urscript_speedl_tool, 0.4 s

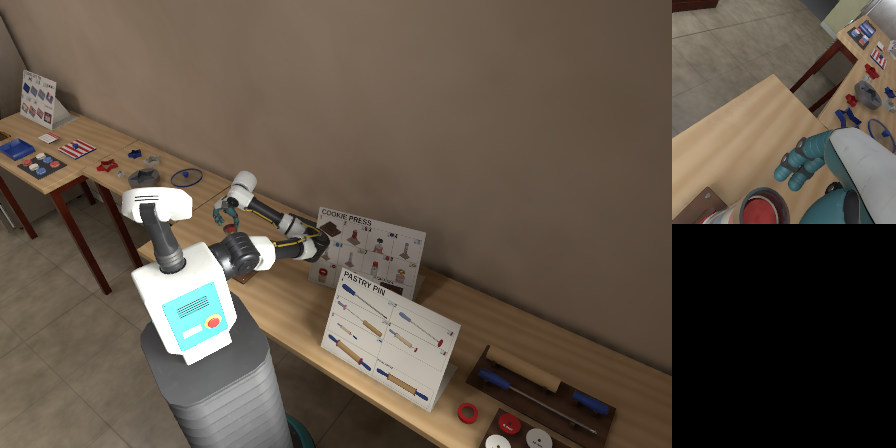R -475 1128 1381, 0 100 -1, -91 0 41, 53, tips 15 13 124, 24 81 125, 6 81 125, -10 40 64, -21 39 59. Base. Camera 1380, -4 64 77, 100 6 0

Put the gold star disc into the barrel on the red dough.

speedl(in_tool([-0.001, 0.000, -0.029, 0.00, 0.00, 0.00]), a=5)
rq_move(115)
set_thumb([0.000, 0.000, 0.000])
set_index([0.000, 0.000, 0.000])
set_middle([0.000, 0.000, 0.000])
set_ring([0.000, 0.000, 0.003])
set_little([0.000, 0.000, 0.000])
set_base([0.000, 0.000, 0.000])
